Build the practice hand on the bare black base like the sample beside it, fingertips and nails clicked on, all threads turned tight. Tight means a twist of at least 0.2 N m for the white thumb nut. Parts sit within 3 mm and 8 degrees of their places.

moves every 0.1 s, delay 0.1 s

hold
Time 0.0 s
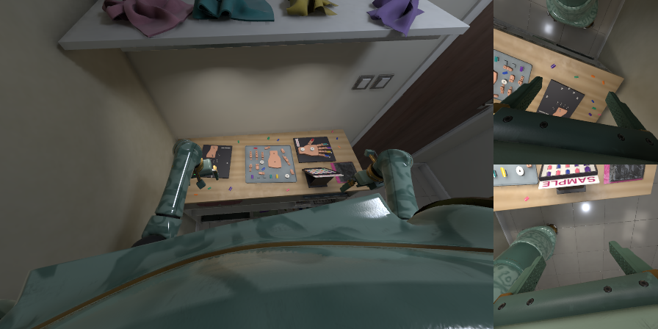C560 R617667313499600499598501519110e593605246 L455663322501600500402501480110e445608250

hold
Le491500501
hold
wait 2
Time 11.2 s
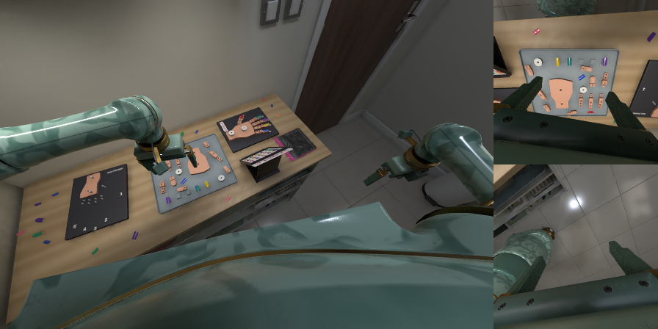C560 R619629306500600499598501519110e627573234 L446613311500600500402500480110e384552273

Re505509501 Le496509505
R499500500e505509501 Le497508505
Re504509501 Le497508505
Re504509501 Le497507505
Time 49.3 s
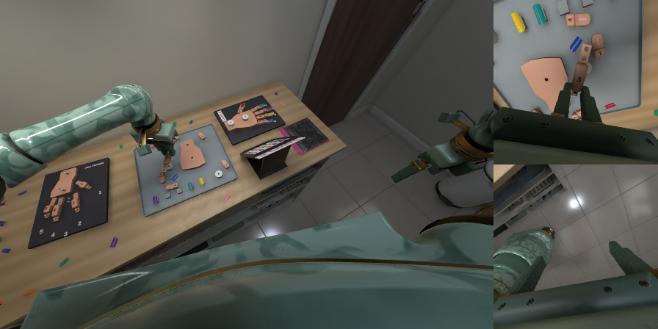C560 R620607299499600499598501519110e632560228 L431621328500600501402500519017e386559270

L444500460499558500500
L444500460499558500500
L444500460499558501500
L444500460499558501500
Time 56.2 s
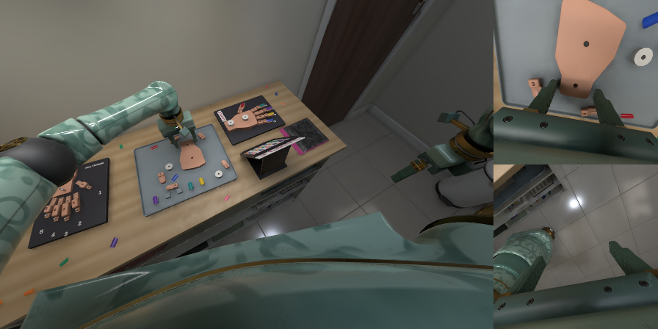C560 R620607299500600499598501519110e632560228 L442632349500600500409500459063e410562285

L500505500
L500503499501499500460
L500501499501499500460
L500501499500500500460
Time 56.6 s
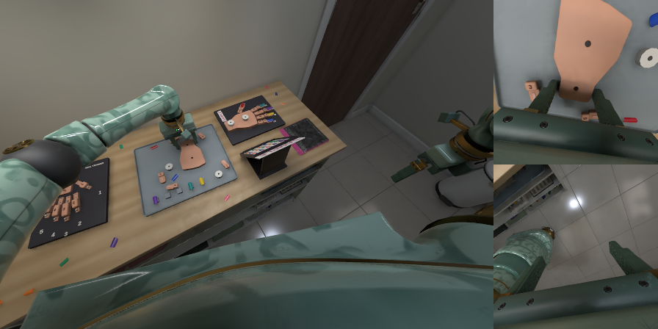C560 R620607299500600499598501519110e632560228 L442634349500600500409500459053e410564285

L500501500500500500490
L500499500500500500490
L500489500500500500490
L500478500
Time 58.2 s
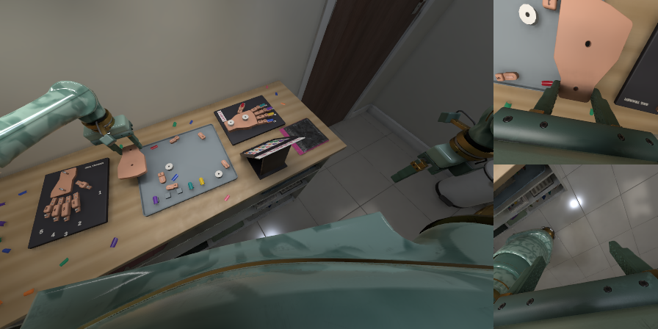C560 R620607299499600499598501519110e632560228 L391622333501600501408501461053e377555260

L437500479
L437499479500501500500
L438499479
L440500479
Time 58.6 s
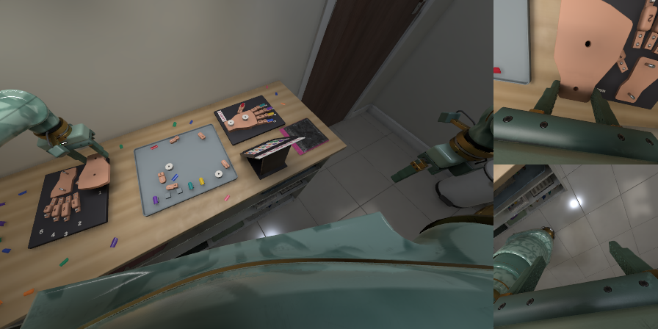C560 R620607299499600499598501519110e632560228 L368622325501600500407501463053e373554254

L448502482500501501500
L458503486
L474503491
L487503496
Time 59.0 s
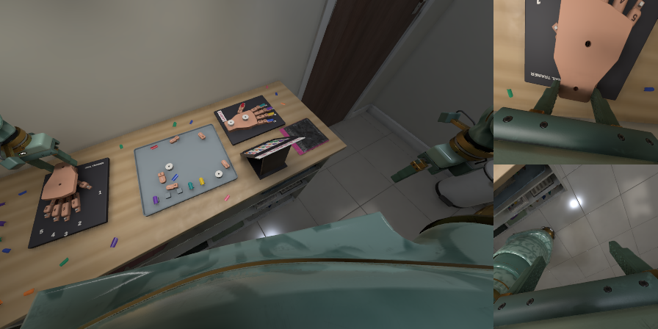C560 R620607299500600499598501519110e632560228 L343623317500600500407501464053e373554252

L496502499
L500501500
hold
hold
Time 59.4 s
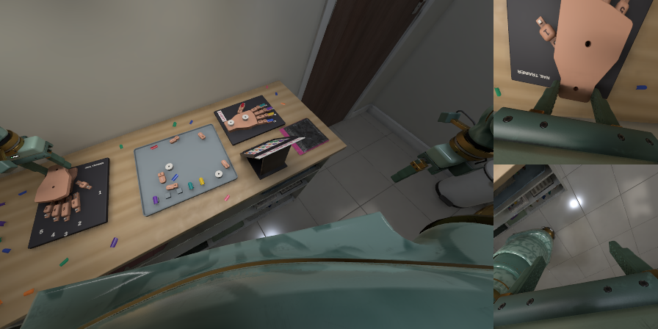C560 R620607299500600499598501519110e632560228 L342624317500600501407500464053e373554252

L500500500
hold
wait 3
L502501500
L503503501
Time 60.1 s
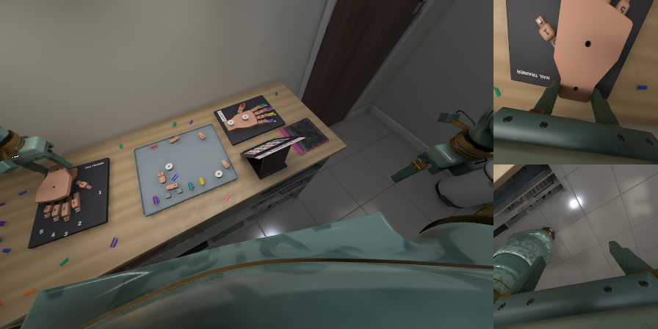C560 R620607299500600499598501519110e632560228 L342624317500600500407500464053e373554253

L502505501
L500505500
L500506500
L500508500
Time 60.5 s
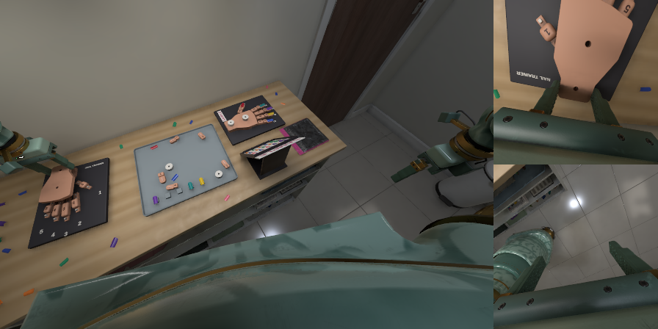C560 R620607299500600499598501519110e632560228 L342627317500600500407500464053e374555253

L500508500
L500506500
L500504499
L501503499
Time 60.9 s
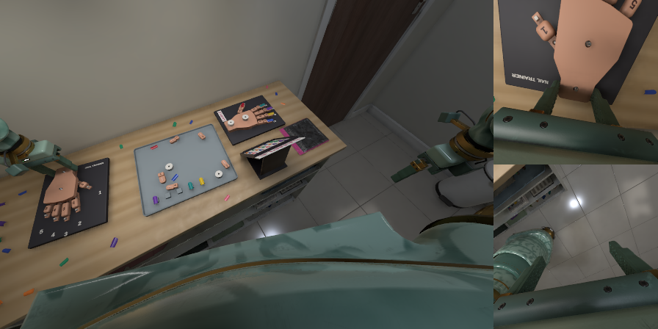C560 R620607299500600499598501519110e632560228 L342630317500600500407500464053e375557254

L501502500
hold
hold
hold
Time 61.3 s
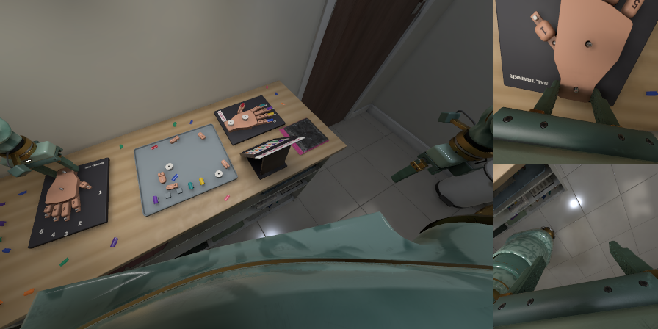C560 R620607299500600499598501519110e632560229 L342630317500600501407500464053e375557255

L500501499499500499510
L500501499499500500508
L500501500500500500500
hold
hold
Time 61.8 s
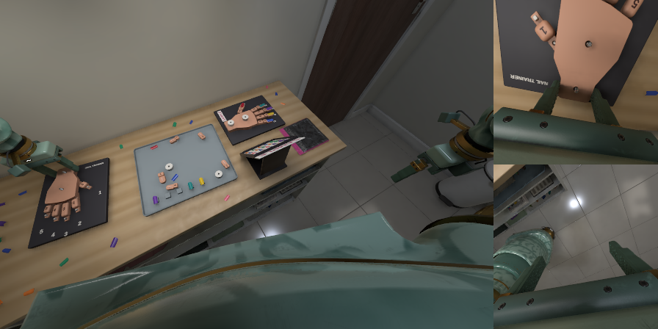C560 R620607299500600499598501519110e632560229 L342630317500600500407500464053e375557255

hold
L500500499
hold
L500494499
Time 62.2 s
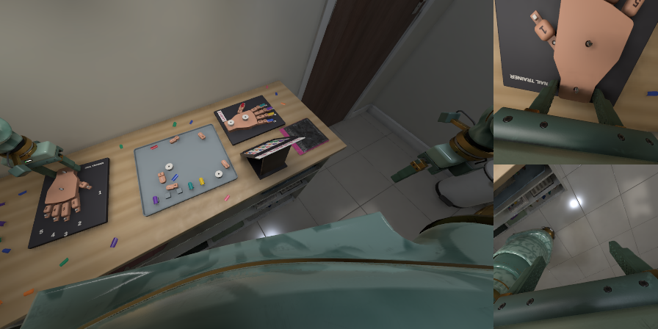C560 R620607299500600499598501519110e632560228 L342631317500600500407500464061e375557255

L500486500
L501482500
L504484500
L514488501500500500475e493491493
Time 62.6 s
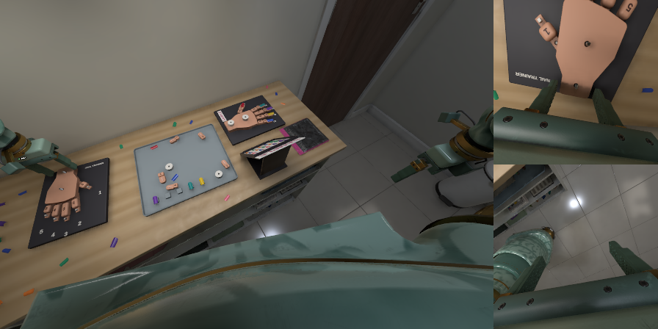C560 R620607299500600499598501519110e632560228 L342626317500600500407500464061e374555253

L527492502
L542494503
L554497503500499500500
L562499504
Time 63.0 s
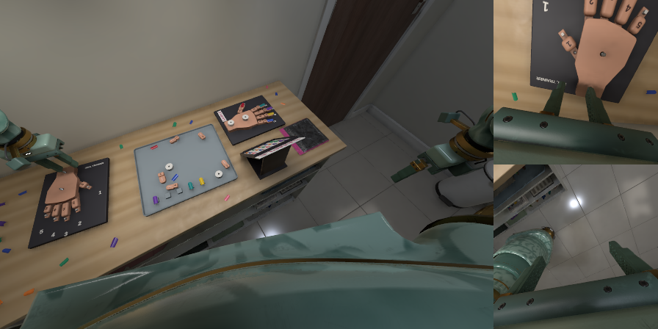C560 R620607299500600499598501519110e632560229 L353622318500600500407500464036e371552249

L565500505
L566500505500499499500
L566500505
L566500505
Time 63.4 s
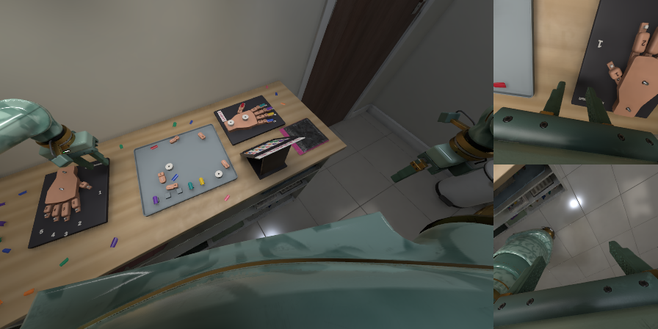C560 R620607299500600499598501519110e632560229 L383622320499600500407500463036e372554250

L566500505
L566501505500499499500
L564503505
L558509504
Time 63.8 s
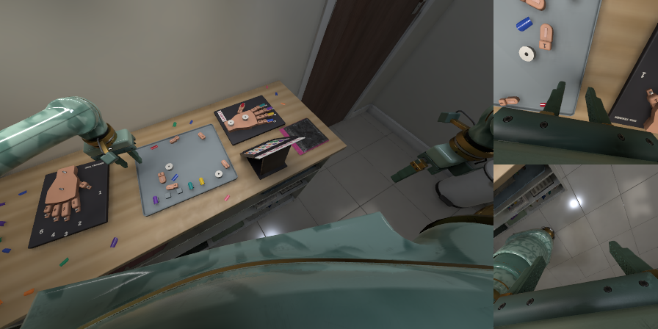C560 R620607299500600499598501519110e632560229 L408622321500600500407500462036e376556257

L548515504
L535514502
L520508501500499499500
L508503500
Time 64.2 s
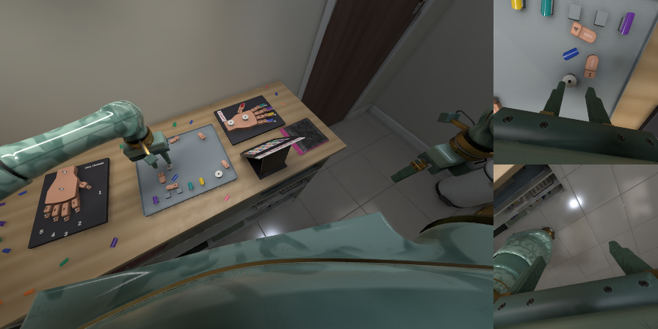C561 R620607299500600499598501519110e632560228 L429628322500600500408500462036e385561267

L502501500
hold
hold
L499503501
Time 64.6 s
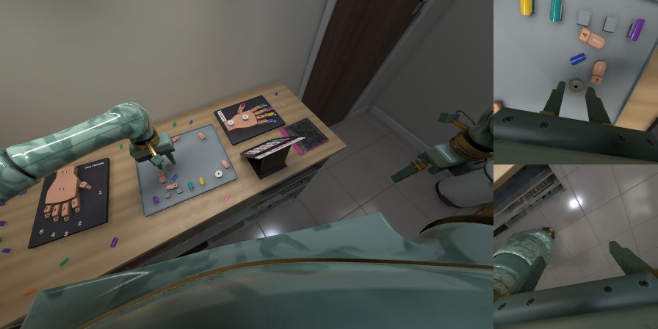C560 R620607299500600499598501519110e632560228 L431628323501600500408500461036e385561267

L498507501
L499510501
L500510500
L500509500
